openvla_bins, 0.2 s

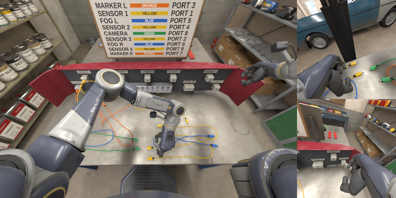R 435 -88 491, -33 42 84, 49 -69 54, 16, tips 17 25 106, 17 68 107, 7 44 74, -10 40 66, -21 39 59. L 43 250 551, -37 59 72, -7 -79 61, 15, tips 17 -26 106, 17 -68 108, 6 -43 74, -10 -40 66, -21 -39 60. Base. Head 0 52. Camera 1435, 0 -61 -79

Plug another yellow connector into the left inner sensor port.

128 128 128 128 128 128 41 128 128 128 128 128 128 128 128 128 128 128 128 128 128 128 118 134 136 128 128 128 41 128 128 128 128 128 128 128 128 128 128 128 128 128 128 128 128 128 128 128 128
